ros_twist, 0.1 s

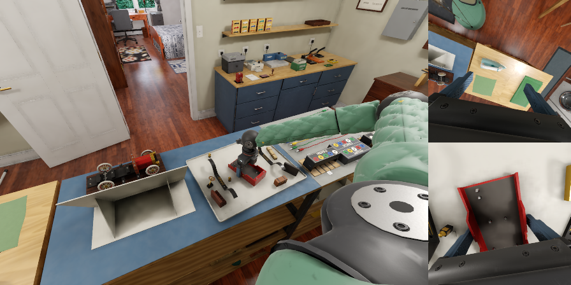R 578 -553 20, 0 0 -100, 17 -99 0, 108. L 468 649 656, 0 0 -100, 0 100 0, 110. Base. Head -34 41. Camera 128 -47 789, 62 -42 -66, -56 -83 0

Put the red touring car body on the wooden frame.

right_twist: {linear: {x: 0.000, y: 0.000, z: 0.000}, angular: {x: 0.00, y: 0.00, z: 0.00}}
right_gripper: {position: 0.082}
left_twist: {linear: {x: 0.000, y: 0.000, z: 0.000}, angular: {x: 0.00, y: 0.00, z: 0.00}}
left_gripper: {position: 0.110}
cmd_vel: {linear: {x: 0.000, y: 0.000}, angular: {z: 0.00}}
head: {pan: 0.00, tilt: 0.00}
